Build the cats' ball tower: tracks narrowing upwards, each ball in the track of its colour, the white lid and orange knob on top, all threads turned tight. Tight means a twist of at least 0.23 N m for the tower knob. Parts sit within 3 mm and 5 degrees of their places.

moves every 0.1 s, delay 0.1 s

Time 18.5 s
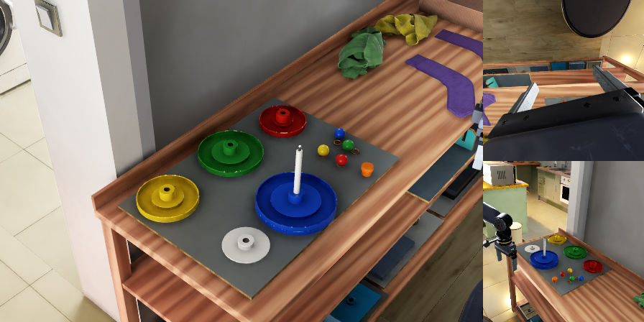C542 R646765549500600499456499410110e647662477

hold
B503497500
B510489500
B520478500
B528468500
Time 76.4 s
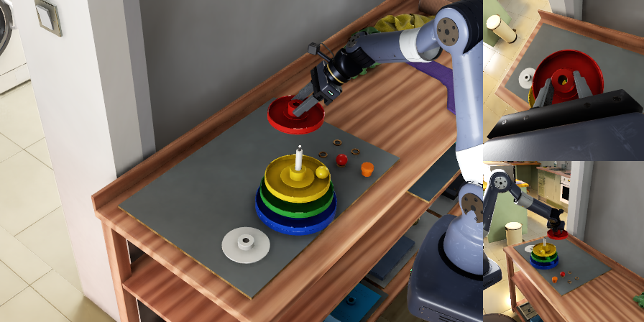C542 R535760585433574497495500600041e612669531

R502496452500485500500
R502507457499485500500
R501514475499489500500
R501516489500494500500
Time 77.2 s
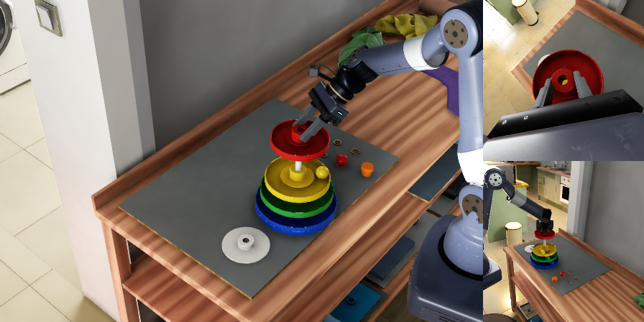C542 R537764565436574480470500595041e613666524

hold
hold
R501499500
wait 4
R501500501
hold
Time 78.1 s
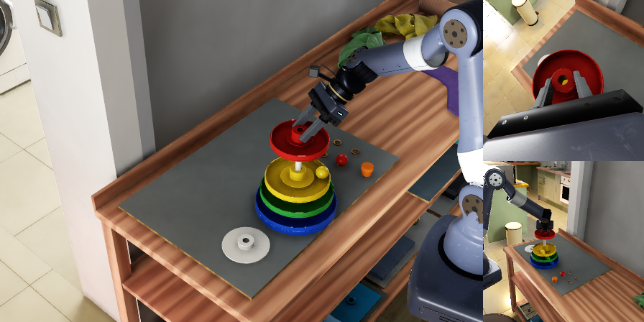C542 R537764565436575480470500596041e612666524

R500500500
hold
hold
R501506499
R502513499
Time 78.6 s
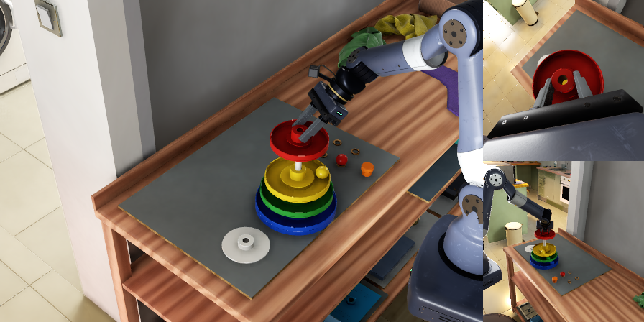C542 R537765565436575480470500596041e612666525

R501516499
R501518500
R501526500
R501534500
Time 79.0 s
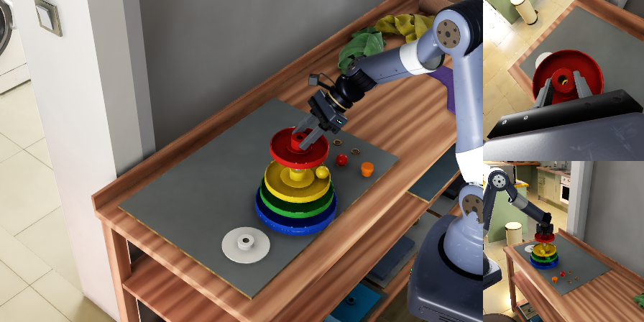C542 R537772565436574480470500596041e610668528

R500532500
R500523500
R500514499
R500506499
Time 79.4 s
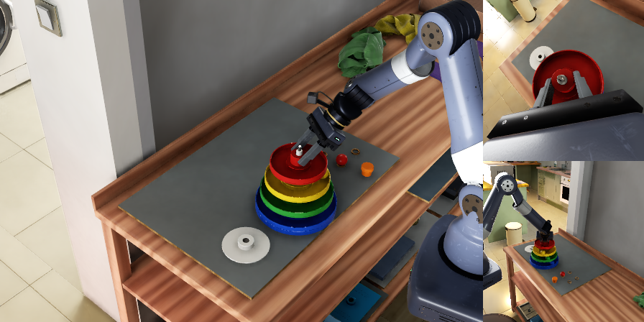C542 R537785565436574480470500596041e605673535

hold
R500502500
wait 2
R500503499500500499515
hold
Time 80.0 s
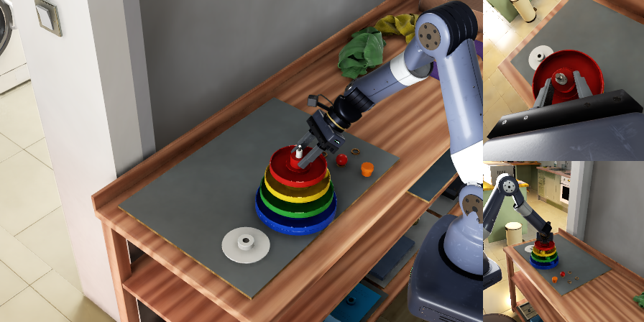C542 R537786565436574480470500596041e604674536

hold
R500499500501500500500
hold
hold
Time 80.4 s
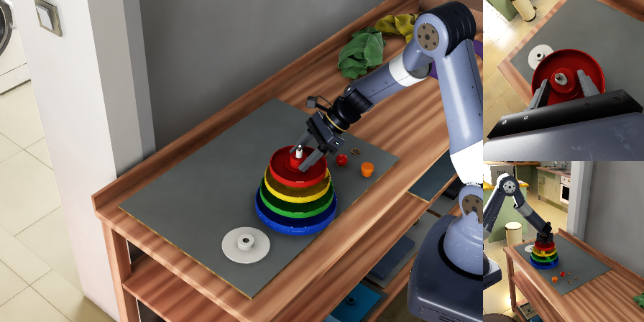C542 R537787565436574480470500596056e604674536

hold
hold
R501492500500498499500
R503483500500496498500
R509475503501492497500
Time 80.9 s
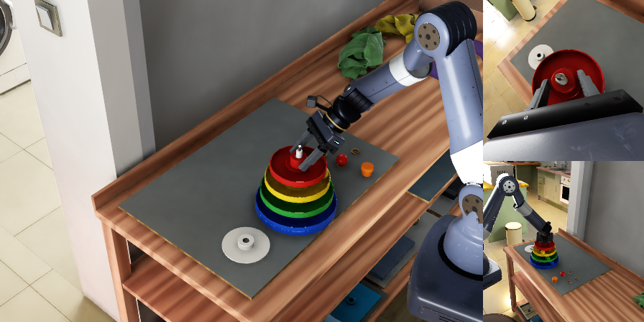C542 R537785565437575479469500595056e604674536

R517472506502487496497
R529483510503485495500
R538501514503485494497
R541515518503486494500
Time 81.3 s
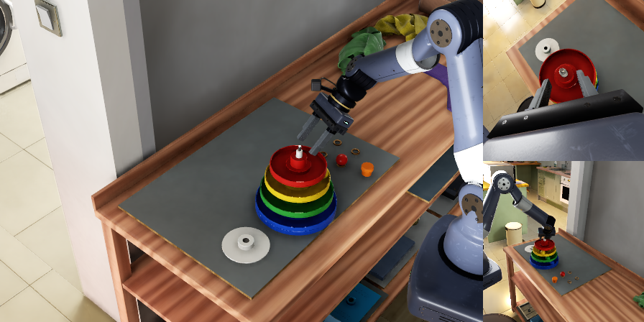C542 R547776568447580471451499587052e610671535

R540523520502487495500
R538527525503487496500
R532526530503487496500
R525527535503487496500
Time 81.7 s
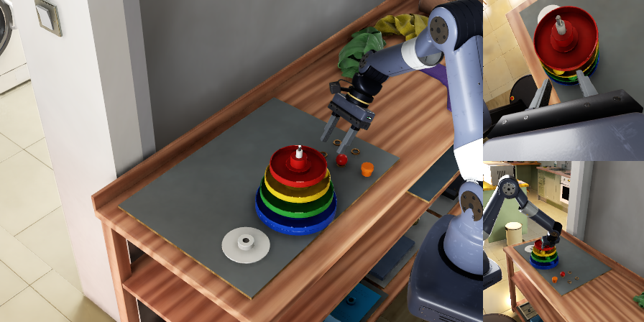C542 R561785577458584465436500577052e612675543

R519526539504488496500
R515526541505488496500
R511528541504487496500
R508531536504488497500
